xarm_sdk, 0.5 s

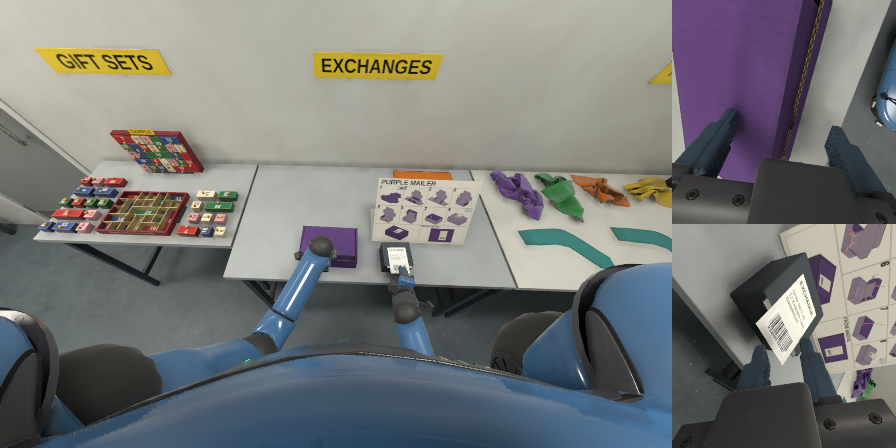R 387 -270 116, 75 -25 -62, 57 -24 79, 34. L 485 9 102, 31 -4 -95, -94 12 -31, 94. Base. Camera 100 -5 928, 55 -4 -84, -7 -100 0
right.set_servo_cartesian([387.5, -270.3, 115.8, 128.1, -2.5, 69.9])
right.set_gripper_position(306)
left.set_servo_cartesian([485.3, 8.9, 101.9, -161.9, -0.1, -97.0])
left.set_gripper_position(849)
base.move(0.0, 0.0, 0.0)

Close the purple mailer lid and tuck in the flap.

right.set_servo_cartesian([373.9, -277.6, 112.3, 129.3, 7.6, 77.3])
left.set_servo_cartesian([480.7, 9.7, 74.2, -161.8, -0.1, -97.1])
left.set_gripper_position(769)
base.move(0.0, -0.1, 0.0)
